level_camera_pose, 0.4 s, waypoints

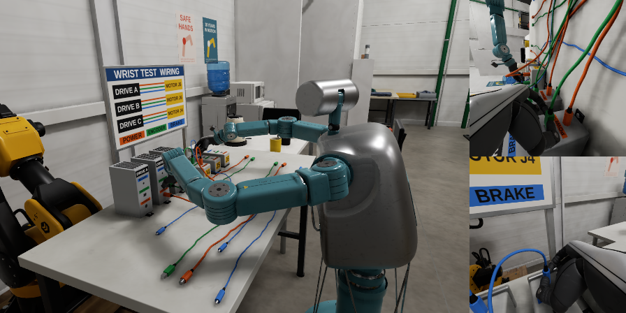R -211 439 1469, -66 68 -31, -44 -2 90, 3, tips 18 33 106, 18 58 108, 7 45 63. L -273 455 1084, -62 73 28, -42 -2 -91, 4, tips 19 -33 107, 20 -59 108, 7 -45 62. Base. Camera 530, 0 30 95, 100 2 0
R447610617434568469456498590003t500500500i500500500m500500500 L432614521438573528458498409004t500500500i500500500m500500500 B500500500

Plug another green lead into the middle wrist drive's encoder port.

R447611617434569469456498590000t501518490i504483489 L431614521438573528458498409000t501482490i502517488
